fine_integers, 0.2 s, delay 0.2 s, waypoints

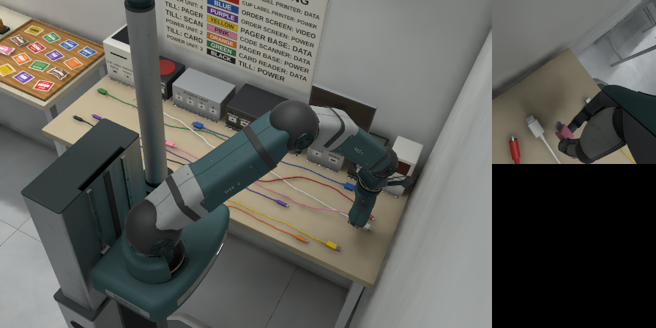R 390 468 917, -15 49 -86, 4 -86 -50, 4, tips 15 34 124, 16 60 126, 7 45 64. Base. Camera 454 -456 2039, -28 61 -74, 88 47 6
39026,46769,91659,-26088,-1112,1800,435,1503,3351,12429,1569,6048,12567,666,4525,6357,0,0,0

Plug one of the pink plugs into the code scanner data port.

42034,46864,92007,-24968,-1701,643,0,1603,4543,12031,1746,4862,12143,666,4525,6257,-1,0,-9
